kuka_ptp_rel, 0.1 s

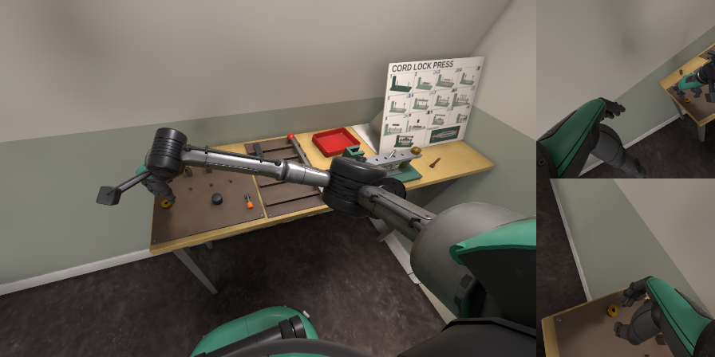R joints 66 12 -71 95 36 -73 39, 492 122 56, 0 -1 -100, 81 59 -1, 36, tips 14 21 124, 24 72 126, 6 72 125, -10 40 66, -21 39 60. L joints 94 101 -41 129 101 -92 32, 351 350 369, 0 0 -100, -100 0 0, 96, tips 15 12 123, 21 -106 124, 4 -106 125, -13 -107 122, -28 -104 102. Torso joints 220. Base. Head -18 42. Camera 144 -25 479, 60 -23 -77, -31 -95 5

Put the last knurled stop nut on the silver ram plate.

R: PTP_REL {A1 -0.29, A2 -0.35, A3 -0.34, A4 -0.68, A5 -0.41, A6 0.56, A7 0.05}
R: GRIP(36.1)
L: PTP_REL {A1 -0.01, A2 0.07, A3 -0.06, A4 -0.05, A5 0.01, A6 0.07, A7 -0.09}
